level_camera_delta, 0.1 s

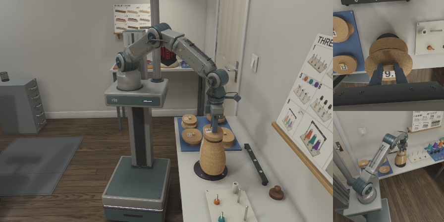R 199 522 940, 0 100 0, 1 0 -100, 27. Base. Camera 740, -1 42 91, 100 2 0

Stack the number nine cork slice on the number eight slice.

R500505500500500500492 B500500500
